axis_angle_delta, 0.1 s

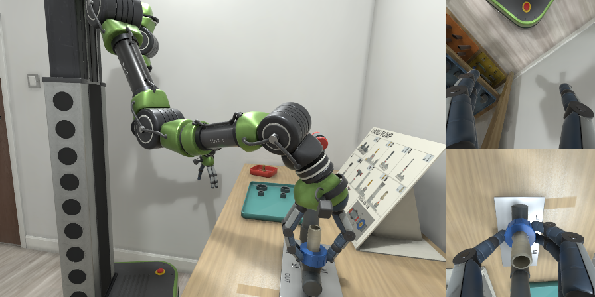R 527 -634 835, -2 1 -100, -96 28 2, 38, tips 0 -30 144, 12 25 146, -12 26 146. L 379 251 688, 0 0 -100, -50 87 0, 126, tips 0 75 145, 12 -74 147, -12 -74 147. Camera 306 -1045 1103, 12 98 -18, 99 -11 3

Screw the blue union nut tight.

right position: 0.1 0.0 0.1; rotation: -0.07 -0.06 -1.00 15.6; gripper: 2.3; thumb: 0.0 2.2 -0.7; index: 0.0 -1.7 -0.5; middle: 0.0 -1.7 -0.5
left position: 0.0 0.0 0.0
